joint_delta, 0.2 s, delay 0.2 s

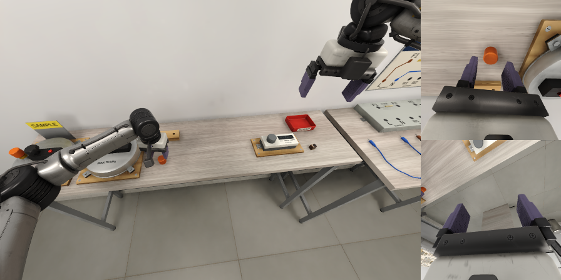R joints 123 28 -111 68 -61 97 -143, 610 -213 368, 0 0 -100, 0 -100 0, 94. L joints 68 47 -69 97 76 -96 -127, 547 276 65, 0 0 -100, -12 99 0, 49. Torso joints 299. Base. Camera 235 12 592, 62 10 -78, 16 -99 0

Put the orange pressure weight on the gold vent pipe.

R500500500501500500500500 L487498495494489515496500 B500500500
